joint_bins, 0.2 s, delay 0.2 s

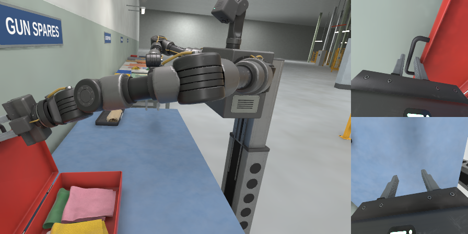R joints 111 52 -124 139 -69 -4 85, 360 -329 972, 0 0 -100, -100 4 0, 61. L joints 96 45 -112 76 -11 -25 20, 827 387 1120, 94 -2 -35, -35 0 -94, 25. Torso joints 782. Base. Camera 501 938 1351, -21 -92 -32, -98 20 7

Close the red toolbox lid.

128 128 128 128 128 128 128 142 128 128 128 128 128 128 128 0 128 128 128 128
